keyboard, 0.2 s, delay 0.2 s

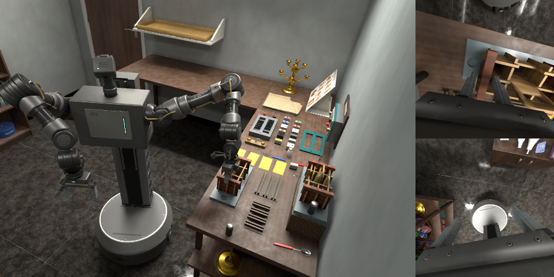R -496 902 784, 0 100 0, -100 0 4, 110. L 159 941 967, 0 100 0, 41 0 91, 36. Base. Camera 1063, 3 58 81, 100 -6 0

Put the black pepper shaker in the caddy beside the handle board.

L> r10 s1
